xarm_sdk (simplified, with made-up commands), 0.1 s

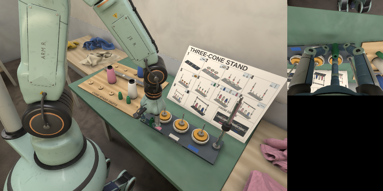R 217 -200 874, 1 1 -100, 60 80 1, 18, tips 0 -17 145, 15 8 146, -15 8 146. Base. Camera -157 -409 1397, 62 42 -66, 55 -84 -1
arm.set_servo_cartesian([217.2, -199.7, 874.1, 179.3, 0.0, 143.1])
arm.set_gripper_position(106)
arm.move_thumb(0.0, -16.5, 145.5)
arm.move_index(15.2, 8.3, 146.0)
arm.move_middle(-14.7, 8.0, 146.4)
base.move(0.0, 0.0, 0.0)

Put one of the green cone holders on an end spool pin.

arm.set_servo_cartesian([214.1, -254.4, 885.1, 180.3, -0.1, 142.6])
arm.set_gripper_position(16)
arm.move_thumb(0.0, -5.7, 140.2)
arm.move_index(-1.1, -0.1, 137.2)
arm.move_middle(2.1, -0.3, 137.3)
base.move(-0.1, -0.1, 0.0)
